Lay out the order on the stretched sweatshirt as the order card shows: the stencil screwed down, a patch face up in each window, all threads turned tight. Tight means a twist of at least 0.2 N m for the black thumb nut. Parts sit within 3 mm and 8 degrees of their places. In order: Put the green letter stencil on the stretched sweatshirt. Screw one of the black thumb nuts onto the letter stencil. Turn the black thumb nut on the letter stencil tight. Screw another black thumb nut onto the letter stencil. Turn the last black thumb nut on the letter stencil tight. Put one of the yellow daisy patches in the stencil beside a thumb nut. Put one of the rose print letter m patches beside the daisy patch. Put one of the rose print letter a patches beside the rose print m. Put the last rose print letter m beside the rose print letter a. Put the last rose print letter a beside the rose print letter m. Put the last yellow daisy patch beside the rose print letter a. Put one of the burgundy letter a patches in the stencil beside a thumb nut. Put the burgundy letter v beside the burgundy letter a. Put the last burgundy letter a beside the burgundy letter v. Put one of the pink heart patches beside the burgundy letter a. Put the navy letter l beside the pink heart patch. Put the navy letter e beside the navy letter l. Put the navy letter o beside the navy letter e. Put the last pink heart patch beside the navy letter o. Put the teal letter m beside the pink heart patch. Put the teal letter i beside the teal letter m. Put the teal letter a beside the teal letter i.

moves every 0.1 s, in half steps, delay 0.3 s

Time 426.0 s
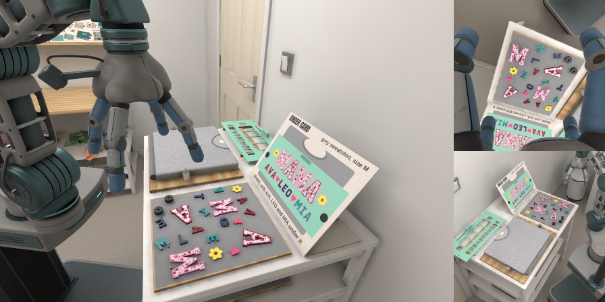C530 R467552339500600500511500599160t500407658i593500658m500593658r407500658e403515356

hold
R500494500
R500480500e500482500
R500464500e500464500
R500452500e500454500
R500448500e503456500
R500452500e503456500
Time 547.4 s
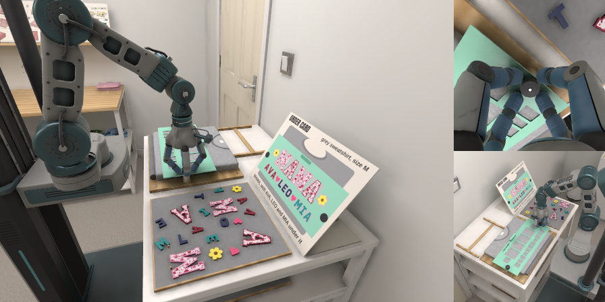C530 R469611415500600500403500475032t500475657i526500657m500525658r474500658e418503387

R501500499500512500500t500502500i498500500m500500499r501500500
R501500499500526500500t500505497i492500495m500489495r509500495
R500500500500562500500t500510494i483500491m500479490r518500490e496506501
R500500500500598500500t500513492i478500487m500473486r524500486
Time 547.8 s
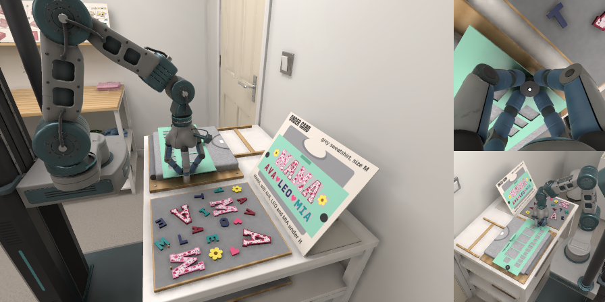C530 R469611415500600500403500477024t500479658i522500658m500522659r478500658e418503387

R500498500501616499500t500512494i479500489
R501498501501620499500m500476487r522500488
R501498501500620500500
R501498501500620500500
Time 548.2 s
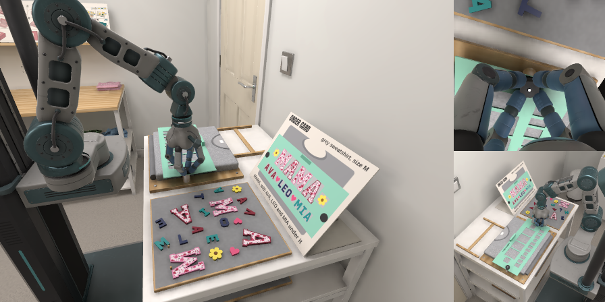C530 R469612415500600500405500530020t500481656i519500656m500520657r480500657e418504388

R501498501500622500500e496506501
R501498501500622500500
R501498501500620500500
R504498502500620500500
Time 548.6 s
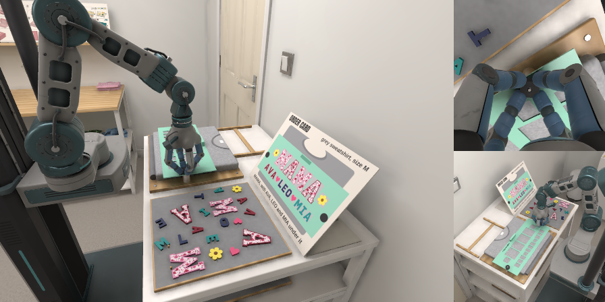C530 R469612415500600500462500593020t500481656i520500657m500520657r481500657e418503387

R503496500501622499500
R503498500501622499500e494506500
R503498500500620500500
R503496500500620500500
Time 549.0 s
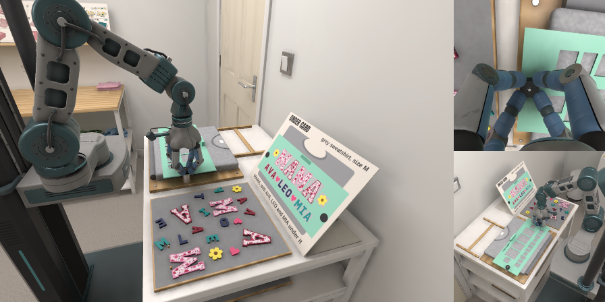C530 R469612415499600500538500593020t500481656i520500657m500520657r481500657e417504388

R503498500500620500500
R503496500500622500500m500478488
R503496500500622500500e493506501
R503498500499622499500
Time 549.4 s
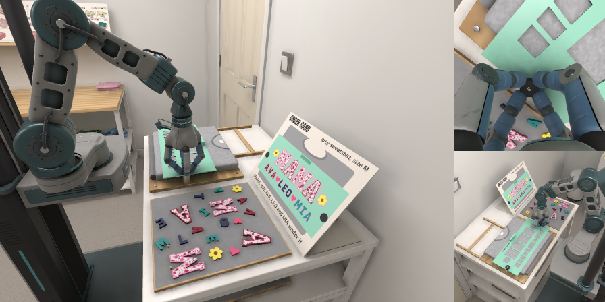C530 R469612415499600500598501519020t500481656i519500657m500519657r481500657e417505388

R501496501500622497500
R501498501501622499500
R501498501501622499500
R501498501500622500500e491508502
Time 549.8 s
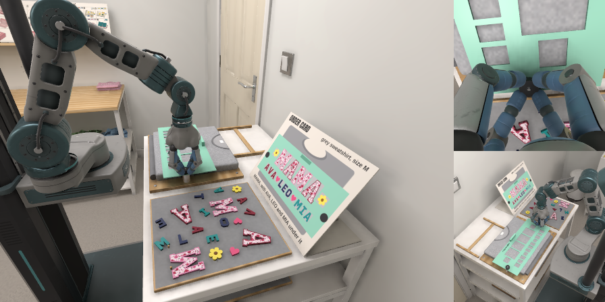C530 R469612415500600499577500436019t500480656i519500656m500518657r481500657e416506388

R501498501500624500500
R501498501500626500500
R500498503500624500500t500514493i482500490m499479489r524500487
R501498501500614500500
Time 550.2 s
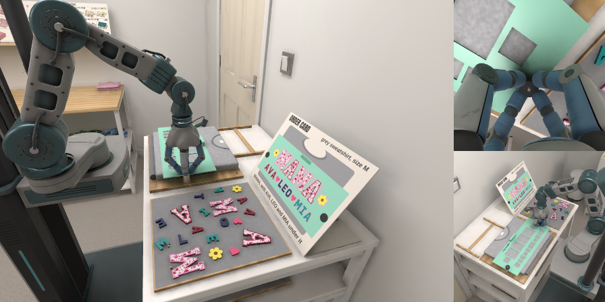C530 R469612415500600500512500401020t500480657i519500656m500519657r480500657e415506388

R500498500501574499500m499478488r524500487
hold
R500500503500508500500
R500500503m499477487r525500486
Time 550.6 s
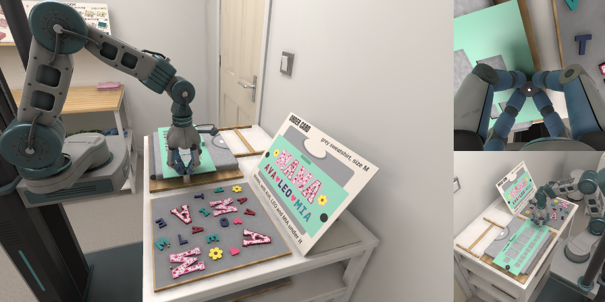C530 R469611415500600500428500431021t500481656i519500656m500520658r479500658e415507389

Rm498477487
Rt500506497i491500495m499488494r513500494
R500500503500500500500t500499500i501500500m500500501r501500500
R500500503500494500500t500498500i502500500m500502500r498500500
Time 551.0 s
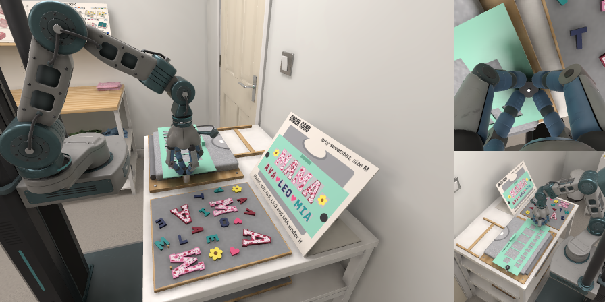C530 R469611415500600500423500436021t500481656i518500656m500520658r478500658e414507388

R499500501500484500500t500496500i504500500m500503500r497500500
R499502501500458500500m500502499
R500500500500422500500t500499500e499502501
R500500500500396500500t500499500m500502499
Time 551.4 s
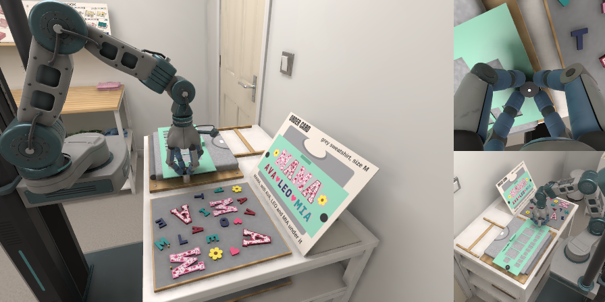C530 R469611415500600500425500433025t500479656i521500657m500523659r476500658e414507388

R499500499500386500500t500499501i502500501
R500500500500384500500t500498501
R500500500500384500500i502500501r500500499
R500500500500384500500
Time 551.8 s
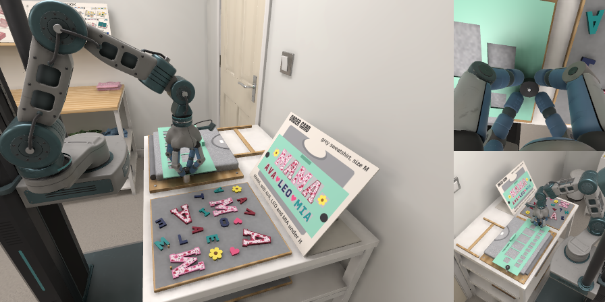C530 R469611415500600500476500403030t500477656i523500656m500525658r475500658e414507389

R500500500500386500500e500500500
R500500500500386500500
R497500500500384500500
R500500500500410500500
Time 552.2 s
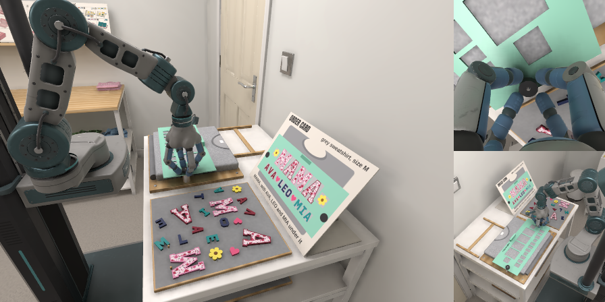C530 R469611415500600500557500418032t500475657i525500657m500526657r475500657e416506388

R501500501499456501500
R500500500500488500500
hold
hold
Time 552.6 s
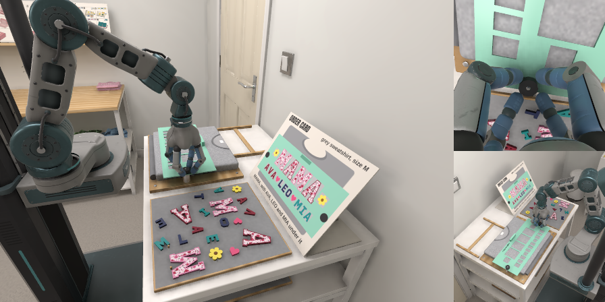C530 R469611415500600500597500475032t500475657i525500657m500526657r475500657e416505388

Rt500504500i495500500m500495500r505500500
hold
R500500500499502501500t500505500i495500500m500495500
R500500500500504500500t500499500i495500500m500495500r501500500
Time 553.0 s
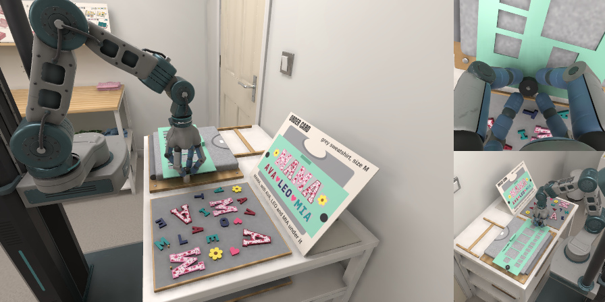C530 R469611415500600500597500477032t500475657i525500657m500526657r475500657e416505388

R500500500500512500500t500499500i500500499m500495500r499500500
R500500500500526500500i501500500m500498500
R500500500500560500500t500507497i491500496m500492496r510500496
R500500500500594500500t500513495i482500492m500484491r518500492
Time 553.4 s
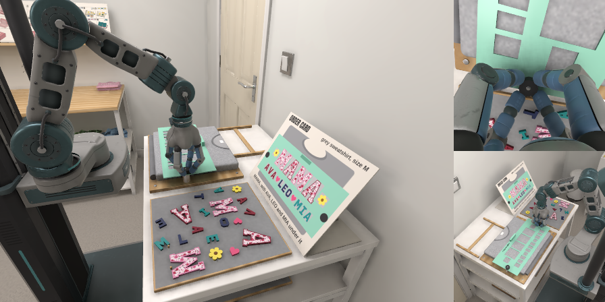C530 R469611415500600500597500474024t500477658i520500658m500520658r478500658e416505388

R500500500500612500500t500516493i477500488m500478487r523500488e494508503
R500498500500618500500
R497498500500620500500t500516492i480500489m500480488r524500487
R499500501500618500500
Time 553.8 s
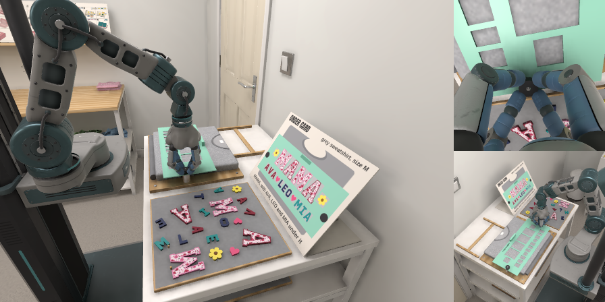C530 R469611415500600500572500431021t500479657i519500657m500519657r479500657e416505388

R500500500500618500500t500514493
R500500500500620500500e491508502
R497500503501620499500
R499498501501612499500
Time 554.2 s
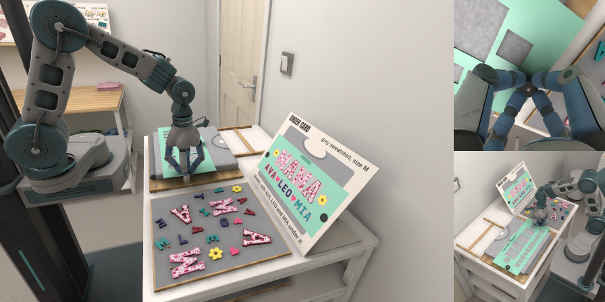C530 R469611415500600500506500400020t500480657i518500657m500519657r479500657e415506388

R501500501500572500500t500512494i479501489m499479489
hold
hold
Ri480501488m499478488r525501486
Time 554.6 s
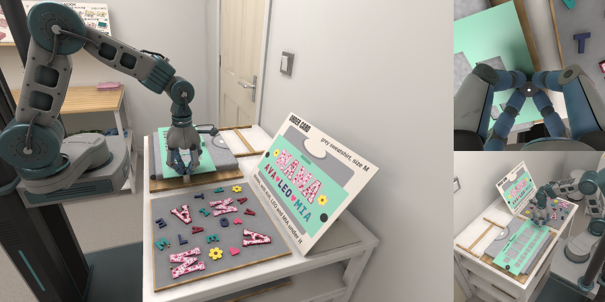C530 R469611415500600500425500434020t500481656i518500657m500520657r478500658e414508388

Ri480501488m499478488r525501486
R498500504t500506497i490501495m499488495r513501494
Rt500499500i500500501m500500501r501500500
Rt500498500i502500500m500502500r498500500
Rt500496500i504500500m500504500r496500500
Rt500496500i503500499m500503499
